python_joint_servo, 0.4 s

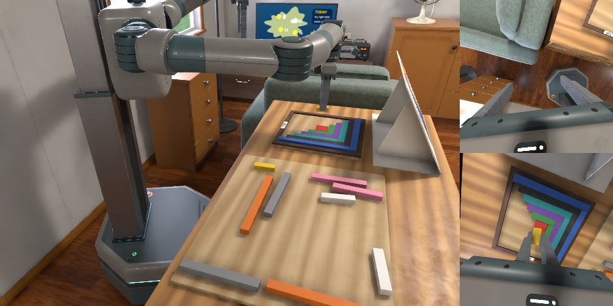R joints 88 22 -87 82 -92 92 73, 679 -97 112, -1 -1 -100, -24 -97 1, 21. L joints 107 68 -79 125 112 -108 62, 433 361 293, 0 0 -100, 0 -100 0, 128. Torso joints 582. Base. Camera 276 -1203 595, 5 86 -51, 100 -7 -3
right.servo_j([1.537, 0.388, -1.524, 1.433, -1.606, 1.605, 1.282])
right.gripper.move(0.021)
left.servo_j([1.867, 1.183, -1.373, 2.189, 1.947, -1.882, 1.077])
left.gripper.move(0.128)
torso.move(0.582)
base.move(0.000, 0.000, 0.000)

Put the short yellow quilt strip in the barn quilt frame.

right.servo_j([1.532, 0.299, -1.526, 1.327, -1.621, 1.598, 1.483])
right.gripper.move(0.018)
left.servo_j([1.867, 1.182, -1.373, 2.189, 1.948, -1.881, 1.079])
